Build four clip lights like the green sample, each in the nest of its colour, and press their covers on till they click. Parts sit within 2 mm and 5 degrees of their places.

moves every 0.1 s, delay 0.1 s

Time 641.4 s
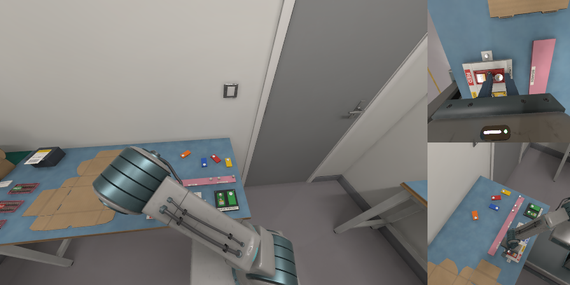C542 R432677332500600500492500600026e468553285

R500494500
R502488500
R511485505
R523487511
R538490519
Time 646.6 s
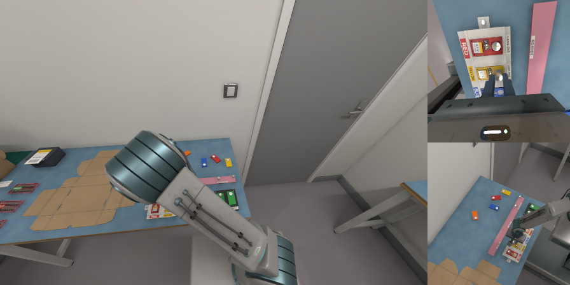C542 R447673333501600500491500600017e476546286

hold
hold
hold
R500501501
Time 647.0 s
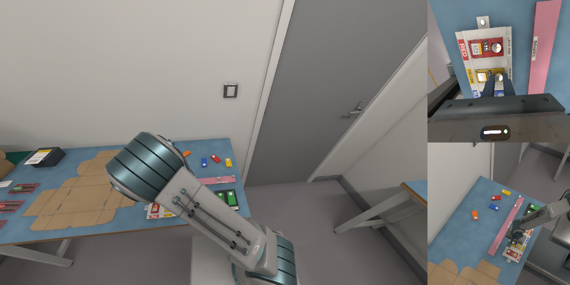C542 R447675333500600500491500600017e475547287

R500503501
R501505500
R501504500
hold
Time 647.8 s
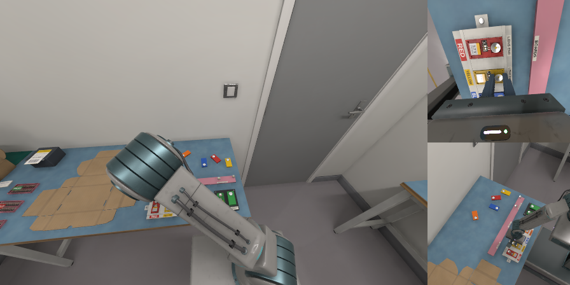C542 R448677334500600500491500600017e475548288

hold
hold
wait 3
R500493500
R502487501
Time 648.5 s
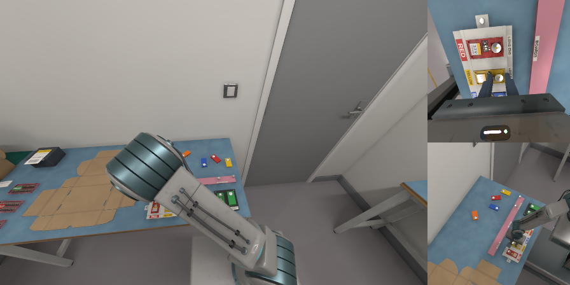C542 R447677333500600500491500600026e475548288

R510485506
R522487512
R536490519
R546492523
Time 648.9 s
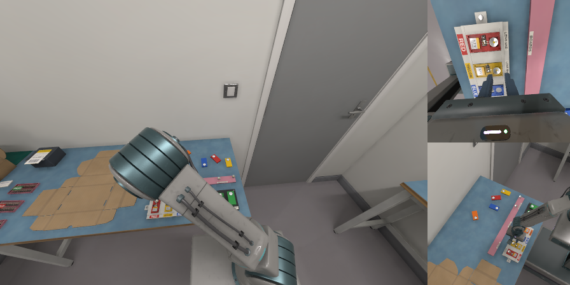C542 R452672336500600500491500600026e479544288

R553495527
R555496529
R557497530
R557498530
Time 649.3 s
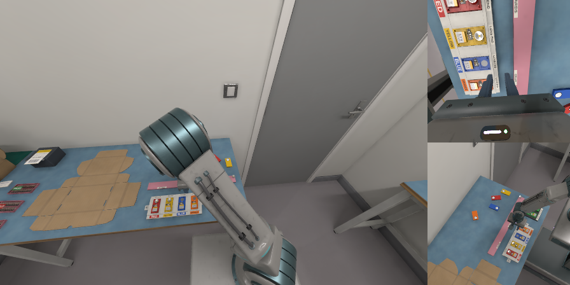C542 R472669346500600500491500600026e488540296

R557500529
R556501529
R554503527501500500500
R549504525
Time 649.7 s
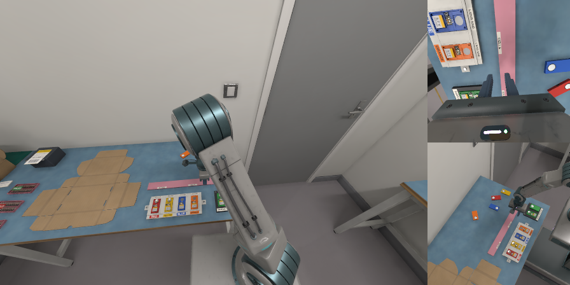C542 R495669357500600500491500600026e499538306

R537507519
R525508514
R512510506
R504509502
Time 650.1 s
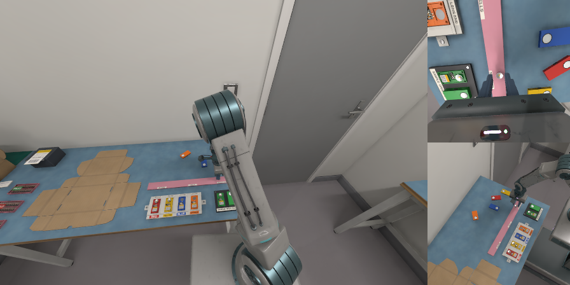C543 R511672365500600500491500600026e506540315

R500507500
hold
hold
hold
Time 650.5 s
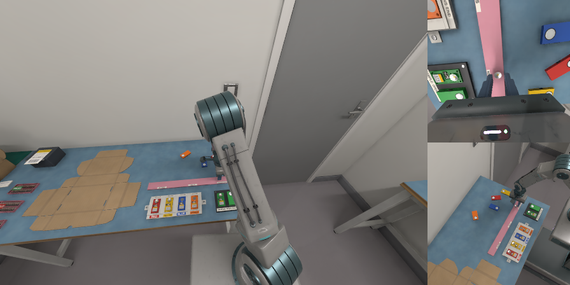C543 R512674366500600500491500600026e507542317

hold
R500503499500496500500
R500506498500492500500
R501508498500493500500
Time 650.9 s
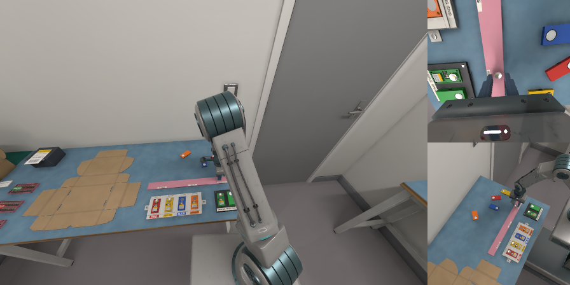C542 R512675365500600500487500599026e507542317

R501508499
hold
R499502500
hold
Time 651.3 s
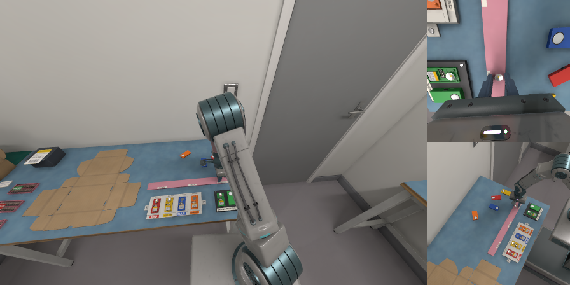C543 R513678365500600500483500599026e507543319

R500500500500500500489
hold
hold
hold
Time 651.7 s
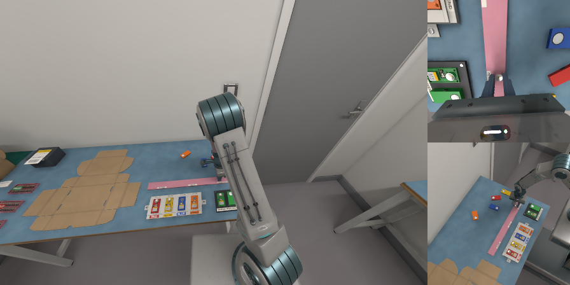C542 R513678365500600500483500599017e507543319

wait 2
R500494500
R498488499
R491484493
R481484487500501500500
R468487479
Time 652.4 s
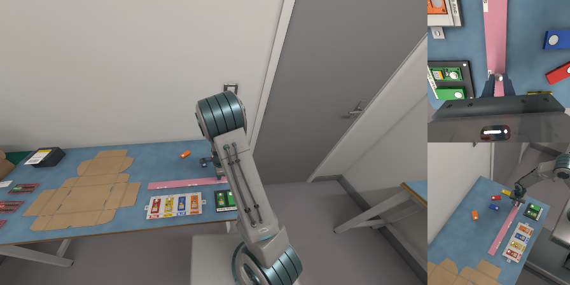C543 R511674364500600500483500599017e507541316

R458490473500502500500
R451494469499502500500
R449496467499502500500
R448498466500502500500
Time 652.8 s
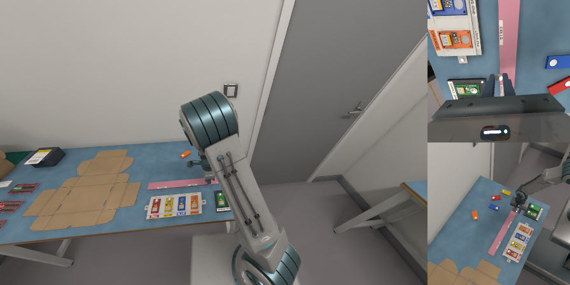C542 R495669355500600500485500599017e500537305

R448499466500502500500
R451502468500502500500
R456504472499502500500
R466508479
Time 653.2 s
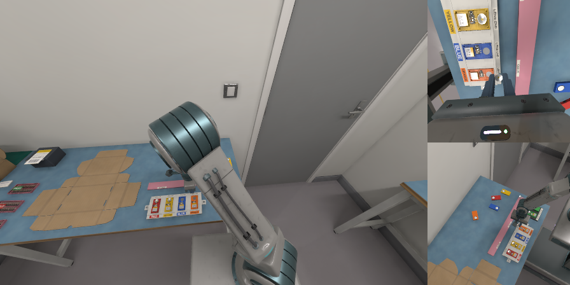C542 R474669341500600500488500599017e490538294

R477510485500501501500
R489512493
R496511498
R500507500
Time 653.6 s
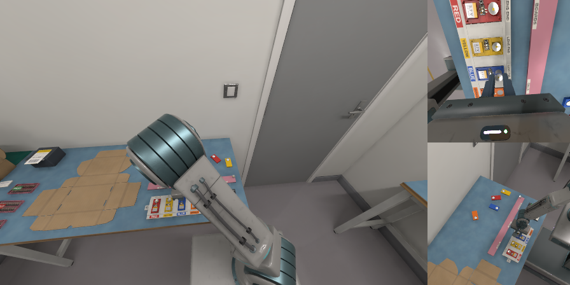C542 R464673335500600500490500599017e484541290

R501503500500500500500
R501500500
hold
hold
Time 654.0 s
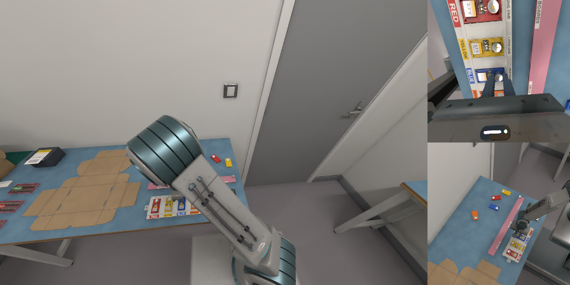C542 R463675335500600500490500600017e483542291

hold
R500502500
R500504500
R500504500
R500503500
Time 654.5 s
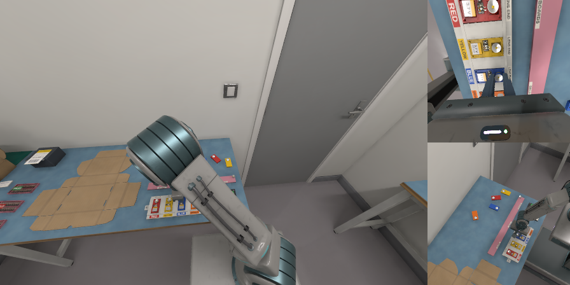C542 R463676335500600500490500599017e483542292

R500502500
hold
hold
hold
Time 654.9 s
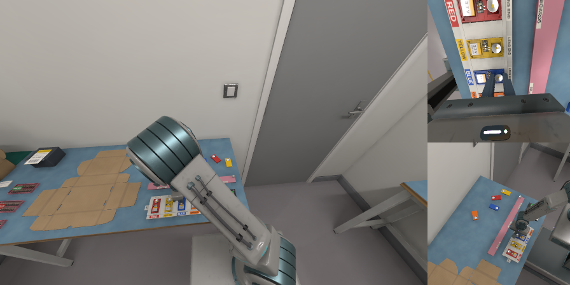C542 R463677335500600500490500599017e482543292

R500500500500500500509
hold
hold
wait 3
R501494500
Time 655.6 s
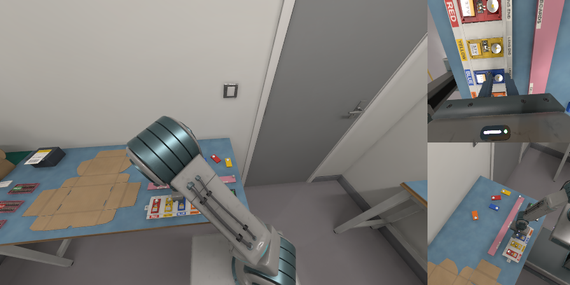C542 R463677335500600500490500599026e482543292

R503487500
R511485505
R523487511
R538491520
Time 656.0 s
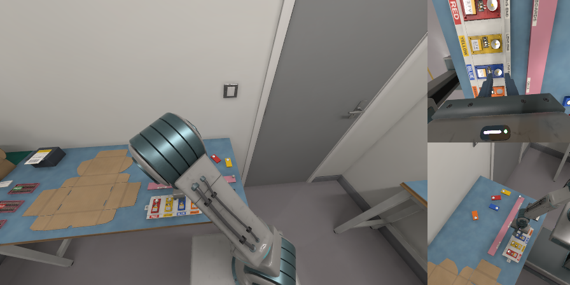C542 R468672337500600500490500599026e487539292

R551493525
R558494529500501500500
R561496531
R562497531
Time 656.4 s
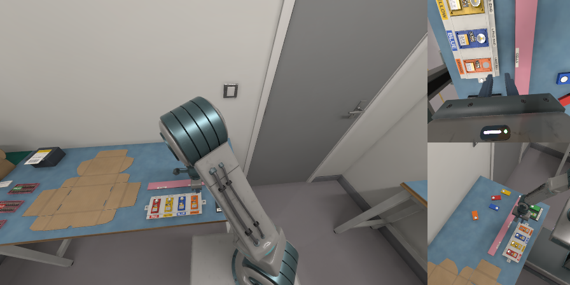C542 R487669346500600500491500600026e495536298

R563499531
R563500531
R562501531
R558503529
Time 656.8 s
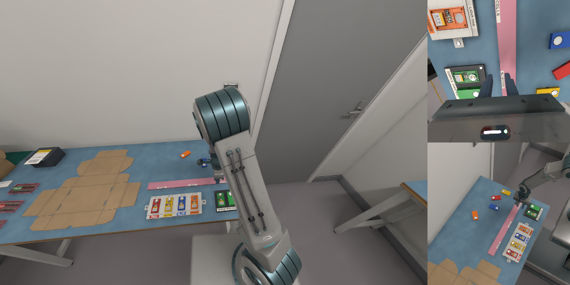C542 R513669358500600500491500600026e507536309

R553504526
R540507520
R527508514
R513510507
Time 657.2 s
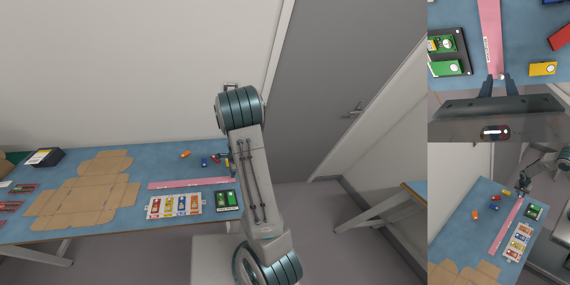C543 R532671367500600500491500600026e517539319

R505510503
hold
R499502500
R499500499
